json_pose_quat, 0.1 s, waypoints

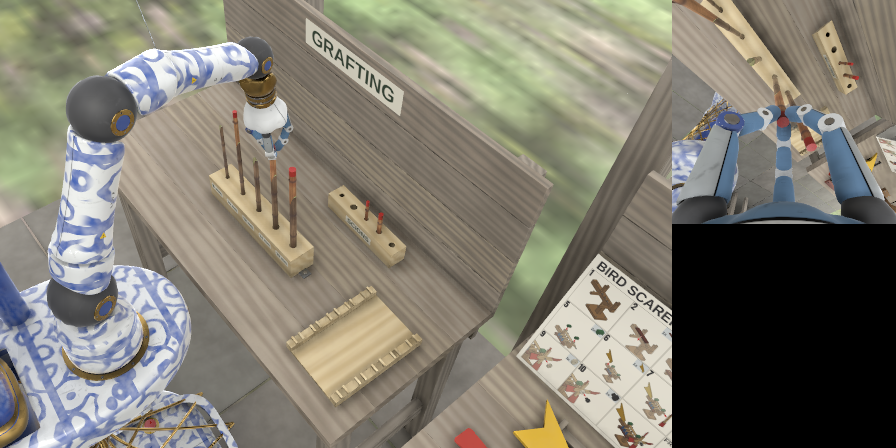R 528 148 1102, 14 2 -99, 45 -89 4, 8, tips 0 -13 146, 9 5 146, -11 6 146. Base. Camera 37 -704 2067, 39 49 -78, 82 -58 4
{"arm": {"position": [0.528, 0.148, 1.102], "rotation": [0.005, 0.970, 0.233, 0.072], "gripper": 0.008, "thumb": [0.000, -0.013, 0.146], "index": [0.009, 0.005, 0.146], "middle": [-0.011, 0.006, 0.146]}, "base": [0.000, 0.000, 0.000]}

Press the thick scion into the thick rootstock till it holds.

{"arm": {"position": [0.528, 0.148, 1.092], "rotation": [0.007, 0.975, 0.208, 0.072], "gripper": 0.000, "thumb": [0.000, -0.004, 0.141], "index": [-0.002, -0.001, 0.139], "middle": [0.001, -0.002, 0.139]}, "base": [0.001, 0.001, 0.000]}
